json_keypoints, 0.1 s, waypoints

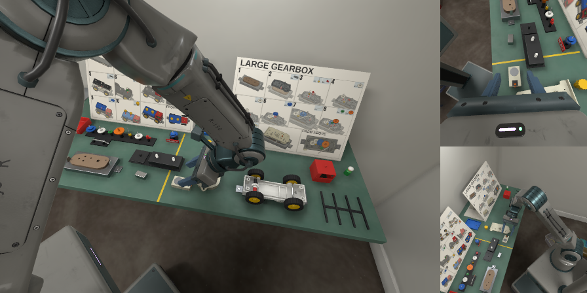R 450 139 72, -34 60 -73, 87 50 0, 56. Camera 266 -129 550, 51 42 -75, 67 -74 5
{"arm": {"points": [490.4, 67.4, 159.1, 416.5, 119.9, 71.7, 482.6, 157.9, 71.8]}}

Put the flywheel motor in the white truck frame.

{"arm": {"points": [489.1, 69.1, 156.0, 415.5, 121.4, 68.2, 481.9, 159.0, 68.1]}}
